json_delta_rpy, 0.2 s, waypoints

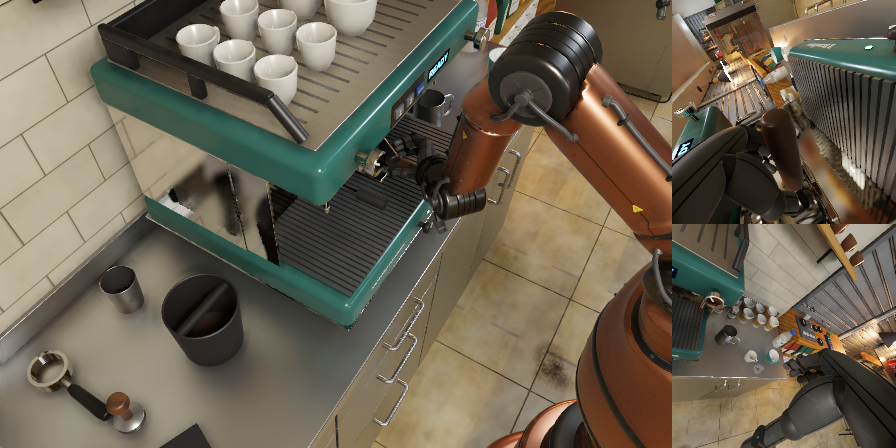R 475 35 559, 0 0 -100, 100 0 0, 81, tips 13 -10 103, 18 89 104, 3 90 105, -11 90 102. L 484 426 278, 63 63 -45, -72 70 -3, 43, tips 13 -11 104, 18 -68 105, 3 -66 105, -11 -64 102. Camera -257 685 1020, 63 -12 -77, -21 -98 -2

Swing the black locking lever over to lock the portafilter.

{"right": {"position": {"x": -0.4, "y": 0.5, "z": 0.1}}, "left": {"position": {"x": -25.9, "y": -25.0, "z": 30.0}, "rotation": {"roll": 0.3, "pitch": -0.3, "yaw": 0.0}, "grip": 0.50, "thumb": {"thumb_x": 0.3, "thumb_y": -1.3, "thumb_z": 0.1}, "index": {"index_x": -0.1, "index_y": 1.3, "index_z": 0.2}, "middle": {"middle_x": 0.1, "middle_y": -0.6, "middle_z": 0.0}, "ring": {"ring_x": 0.0, "ring_y": -1.7, "ring_z": 0.1}}}
